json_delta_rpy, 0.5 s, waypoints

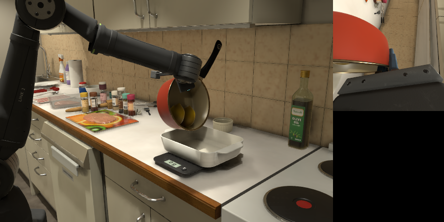R 472 430 276, -16 95 -25, -33 19 93, 6. Camera 521 -623 430, -9 96 -26, 100 9 -2

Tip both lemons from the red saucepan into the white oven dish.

{"arm": {"position": {"x": 44.8, "y": -42.2, "z": -13.2}, "rotation": {"roll": 12.1, "pitch": 12.1, "yaw": 1.3}, "grip": 0.01}}
